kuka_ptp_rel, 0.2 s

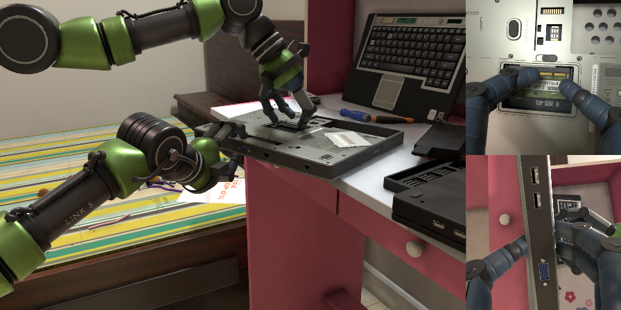R joints -22 27 82 11 -59 -14, 763 114 16, 82 58 1, -1 0 100, 17, tips 0 -17 144, 12 17 145, -12 17 145. L joints -7 69 33 21 -68 102, 889 127 44, 37 27 -89, 31 -94 -16, 34, tips 0 25 144, 12 -12 142, -12 -40 147. Torso joints 338. Camera 473 -572 258, 36 87 -33, 92 -39 -5

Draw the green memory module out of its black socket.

R: GRIP(2.0)
L: GRIP(17.7)
L: SET_thumb({thumb_x 0.0, thumb_y -10.4, thumb_z -7.1})
L: SET_index({index_x 0.0, index_y 8.9, index_z -4.1})
L: SET_middle({middle_x 0.0, middle_y 9.6, middle_z -4.7})
